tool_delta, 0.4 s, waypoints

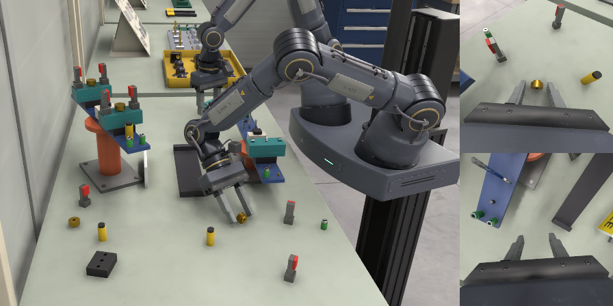R -39 565 1406, 0 100 0, -72 0 -69, 52. L 55 668 993, 45 71 -54, -77 0 -64, 44. Base. Camera 1536, 2 45 89, 100 -4 0

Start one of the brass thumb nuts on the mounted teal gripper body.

R500500500 L500500500500500500456 B500500500
